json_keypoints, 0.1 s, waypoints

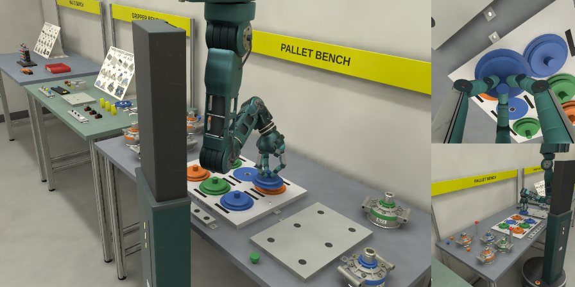R 286 79 102, 0 -1 -100, -70 71 -1, 15, tips 0 -16 151, 13 8 151, -14 8 151. Base. Camera -353 -978 764, 35 84 -41, 93 -37 2
{"arm": {"points": [286.3, 80.7, 222.4, 298.6, 66.7, 102.6, 274.0, 91.6, 102.2], "thumb": [0.0, -15.8, 151.3], "index": [13.0, 7.5, 151.3], "middle": [-14.5, 8.4, 151.4]}, "base": [0.0, 0.0, 0.000]}

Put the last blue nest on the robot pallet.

{"arm": {"points": [284.0, 133.9, 223.3, 297.4, 123.7, 103.4, 270.7, 143.0, 103.3], "thumb": [0.0, 7.9, 137.5], "index": [-15.7, -9.3, 129.4], "middle": [16.3, -8.5, 128.6]}, "base": [0.5, 0.0, 0.000]}
